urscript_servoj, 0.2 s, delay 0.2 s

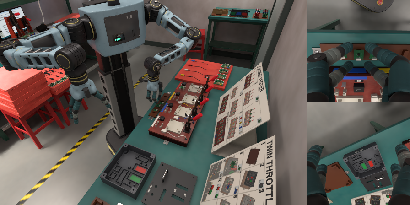R joints 80 79 -73 113 -89 97 123, 417 -360 258, 0 0 -100, 0 100 0, 112, tips 19 -66 131, 19 66 131, -19 66 131, -19 -66 131. L joints 64 23 -97 110 62 -84 26, 330 16 59, 0 1 -100, -43 90 1, 17, tips 19 17 131, 19 -17 131, -19 -17 131, -19 17 132. Torso joints 758. Base. Camera 981 -472 707, -62 46 -64, 62 78 -5
servoj([1.3886, 1.3851, -1.2671, 1.9702, -1.5535, 1.6981, 2.1519]) # right
rq_move(0) # right
set_thumb([0.019, -0.066, 0.131]) # right
set_index([0.019, 0.066, 0.131]) # right
set_middle([-0.019, 0.066, 0.131]) # right
set_ring([-0.019, -0.066, 0.131]) # right
servoj([1.1238, 0.3966, -1.6883, 1.9253, 1.0788, -1.4636, 0.4514]) # left
rq_move(215) # left
set_thumb([0.019, 0.017, 0.131]) # left
set_index([0.019, -0.017, 0.131]) # left
set_middle([-0.019, -0.017, 0.131]) # left
set_ring([-0.019, 0.017, 0.132]) # left
set_torso([0.758])
set_base([0.000, 0.000, 0.0000])

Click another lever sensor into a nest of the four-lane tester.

servoj([1.3883, 1.3851, -1.2673, 1.9690, -1.5533, 1.6977, 2.1509]) # right
servoj([1.0986, 0.3962, -1.7099, 1.8972, 1.0468, -1.4305, 0.4400]) # left
rq_move(214) # left
set_ring([-0.019, 0.018, 0.131]) # left
